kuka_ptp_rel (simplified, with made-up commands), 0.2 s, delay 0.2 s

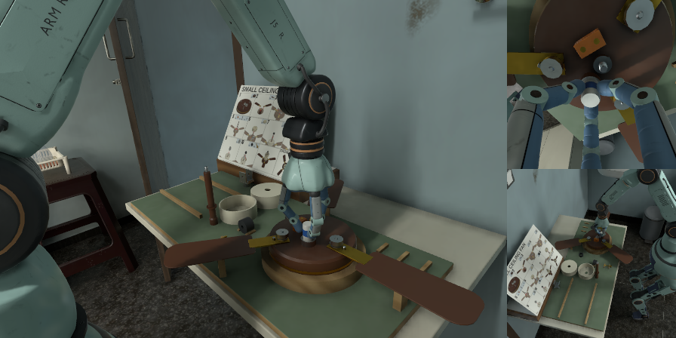R joints 17 21 115 5 34 52, 395 -128 869, 0 0 -100, 30 -95 0, 17, tips 0 -17 146, 13 8 146, -15 8 146. Torso joints 239. Base. Camera -77 -395 1198, 72 60 -35, 62 -78 -8

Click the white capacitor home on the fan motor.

PTP_REL {A1 0.03, A2 -0.09, A3 0.06, A4 0.01, A5 0.01, A6 -0.03}
GRIP(26.1)
SET_thumb({thumb_x 0.0, thumb_y -1.4, thumb_z 0.2})
SET_index({index_x 0.9, index_y 0.9, index_z 0.2})
SET_middle({middle_x -1.1, middle_y 1.0, middle_z 0.3})
